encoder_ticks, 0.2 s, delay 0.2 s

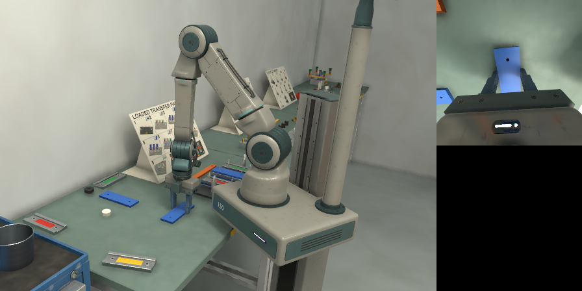R joints 59 36 1 144 74 -1 17, 217 -248 14, 0 0 -100, -51 86 0, 47. Torso joints 604. Base. Camera 806 856 691, -52 -79 -33, -85 53 7
2714,2463,2059,3683,2894,2039,2242,47,604,0,0,2048

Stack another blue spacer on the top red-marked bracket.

2609,2447,1951,3685,2879,2102,2268,37,604,0,0,2048
